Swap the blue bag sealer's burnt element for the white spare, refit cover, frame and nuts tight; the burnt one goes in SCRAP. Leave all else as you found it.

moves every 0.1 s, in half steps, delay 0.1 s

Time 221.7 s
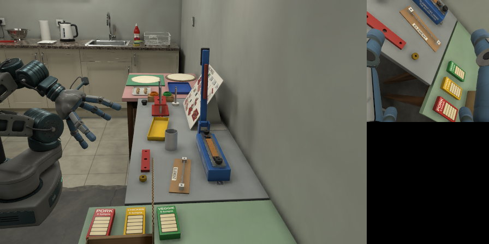C522 R435597472577564496498496400160t500407658i593500658m500593658r407500658e342583442

hold
R500496500
R500484500e500484500
R500468500e500468500
R501456498e499456502
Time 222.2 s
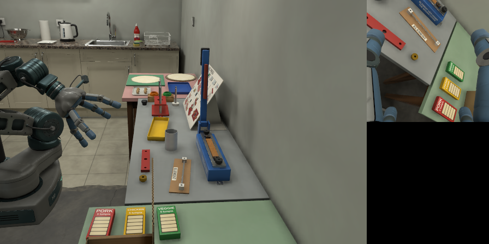C522 R435595472577564496498496400160t500407658i593500658m500593658r407500658e342582442

R500446500e500450504
R500454500e499456502
R500458500e500460500
R501460498e500460500
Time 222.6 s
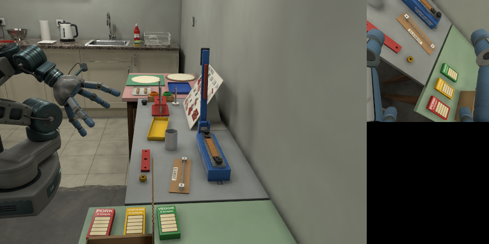C522 R435584472577564496498496400160t500407658i593500658m500593658r407500658e341572443

R500460500e500460500
R500462500e500460500
R500462500e500462500
R500464500e500462500
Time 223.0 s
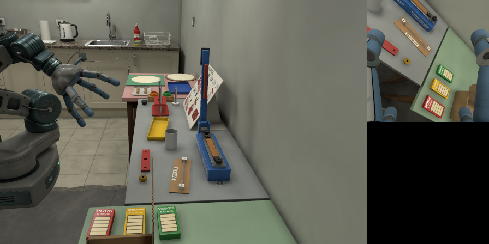C522 R435576472577564496498496400160t500407658i593500658m500593658r407500658e341563443

R500470500e500468496
Re501480494
hold
R500500500
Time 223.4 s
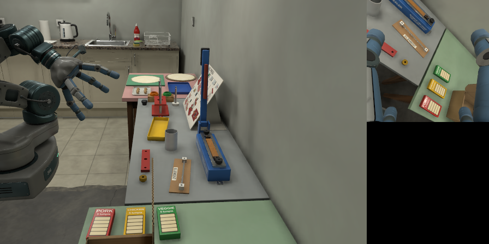C522 R435571472577564496498496400160t500407658i593500658m500593658r407500658e342557442

hold
hold
hold
Re510498494
Re520496486
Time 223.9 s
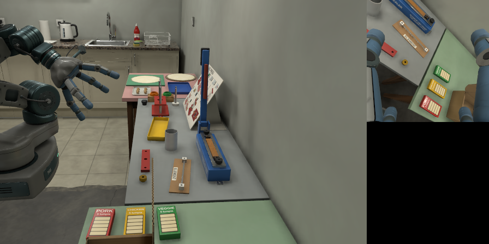C522 R435571472577564496498496400160t500407658i593500658m500593658r407500658e342557442

hold
hold
hold
hold
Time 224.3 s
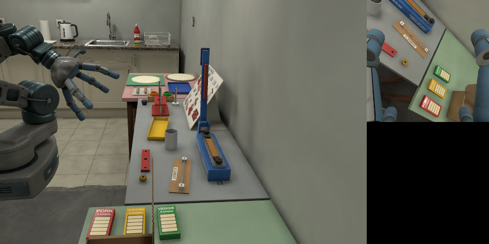C522 R435571472577564496499496400160t500407658i593500658m500593658r407500658e344556440

B500500503
B500500510
B500500519
B500500528
B500500535
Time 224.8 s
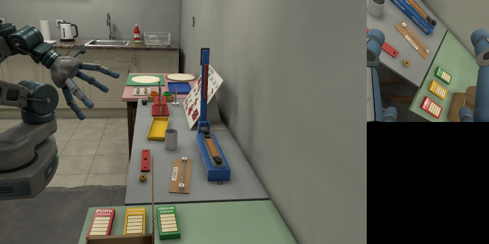C522 R434571474577564498501496400160t500407658i593500658m500593658r407500658e344556440

B500500542
B500500549
R499500502 B500500556
B500500561
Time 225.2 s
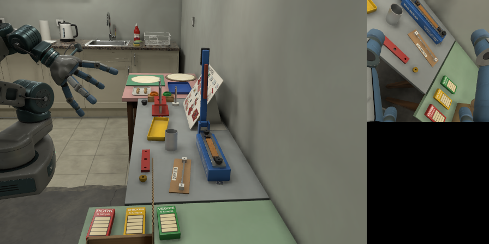C522 R430571484576564508514496401160t500407658i593500658m500593658r407500658e346556439

B500500566
B500500570
B500500574
B500500577
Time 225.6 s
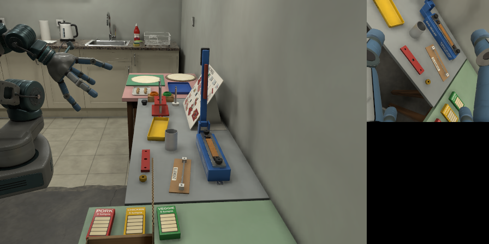C522 R422571500573564523533496406160t500407658i593500658m500593658r407500658e348556438

B500500580
B500500581
B500500582
B500500581
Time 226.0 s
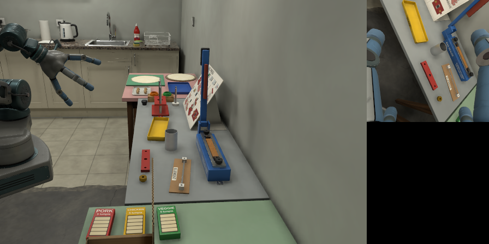C522 R408571515565564540555496417160t500407658i593500658m500593658r407500658e351556438

B500500580
B500500577
B500500574
B500500571
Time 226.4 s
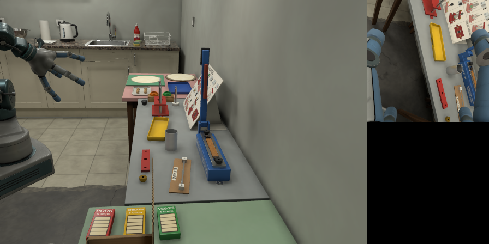C522 R390571527554564555574496433160t500407658i593500658m500593658r407500658e354556438

B500500566
B500500561
B500500554
B500500548
